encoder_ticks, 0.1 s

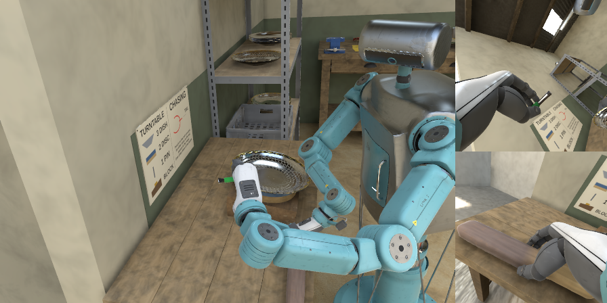R joints 59 -12 -93 83 3 -86 117, 424 191 27, 15 36 -92, 97 -22 7, 43, tips 15 16 124, 24 74 125, 6 74 125. L joints 63 40 -13 61 138 -84 -71, 578 270 373, 20 -89 -41, -5 41 -91, 6, tips 14 -34 123, 24 -55 125, 5 -55 124. Torso joints 243. Base. Camera 589 1011 811, 2 -90 -44, -100 1 -6
2715,1908,985,2993,2079,1066,3376,43,15,16,124,24,74,125,6,74,125,2759,2499,1898,2746,3623,1094,1238,6,14,-34,123,24,-55,125,5,-55,124,243,0,0,2048

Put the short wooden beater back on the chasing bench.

2713,1910,984,2992,2076,1070,3379,28,18,54,112,22,57,121,6,56,119,2759,2499,1899,2747,3623,1095,1238,0,16,-55,115,21,-44,120,5,-44,119,243,0,0,2048
